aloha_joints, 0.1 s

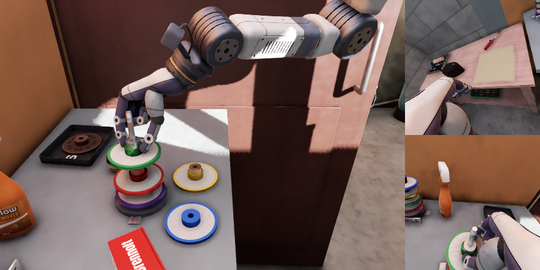R joints -4 20 4 102 -2 -58 71, 531 -379 127, 39 23 -89, 55 -83 2, 15, tips 15 26 124, 15 67 125, 7 45 62, -10 43 56, -22 42 51. L joints 3 24 -16 125 10 -85 26, 466 208 216, 0 0 -100, -100 0 0, 96, tips 15 12 123, 21 -106 124, 4 -106 125, -13 -107 122, -28 -104 102. Torso joints 894. Base. Camera 663 61 410, -45 -73 -52, -85 53 -1
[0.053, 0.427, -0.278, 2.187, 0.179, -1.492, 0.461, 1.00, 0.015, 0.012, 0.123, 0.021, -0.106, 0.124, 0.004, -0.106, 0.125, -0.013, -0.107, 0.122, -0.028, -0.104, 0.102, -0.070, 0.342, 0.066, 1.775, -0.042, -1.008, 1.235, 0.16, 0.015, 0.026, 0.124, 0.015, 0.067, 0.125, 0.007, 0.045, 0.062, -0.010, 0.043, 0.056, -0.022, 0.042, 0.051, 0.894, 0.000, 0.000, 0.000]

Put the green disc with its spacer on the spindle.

[0.052, 0.427, -0.278, 2.188, 0.179, -1.491, 0.461, 1.00, 0.015, 0.012, 0.123, 0.021, -0.106, 0.124, 0.004, -0.106, 0.125, -0.013, -0.107, 0.122, -0.028, -0.104, 0.102, -0.078, 0.327, 0.060, 1.712, -0.059, -0.934, 1.237, 0.00, 0.016, 0.042, 0.120, 0.017, 0.052, 0.121, 0.007, 0.045, 0.063, -0.010, 0.043, 0.056, -0.021, 0.041, 0.052, 0.894, 0.000, 0.000, 0.000]
